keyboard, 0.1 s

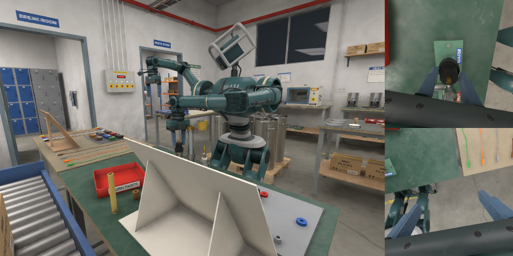R -251 32 1217, 0 100 0, -72 0 70, 110. L -73 265 896, 0 100 1, 85 0 52, 39. Base. Camera 395, 0 20 98, 100 2 0

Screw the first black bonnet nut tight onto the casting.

L> x19
